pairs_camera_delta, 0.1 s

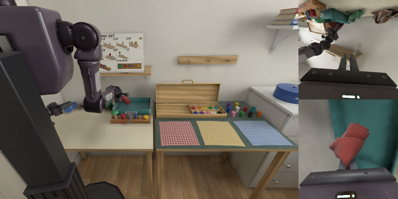R -252 1 1225, 3 33 94, -1 94 -33, 8. L -564 27 968, 60 -39 69, -80 -27 54, 9. Base. Camera 1482, -2 -88 -48

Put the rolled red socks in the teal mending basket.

R: position x=+1 y=+16 z=+26 rotation rx=-1.9 ry=+0.2 rz=-0.2 grip=-3 | L: position x=+0 y=+0 z=+1 rotation rx=+0.1 ry=+0.0 rz=+0.0 grip=+1 | base forward=+0 left=+0 turn_left=+0.0
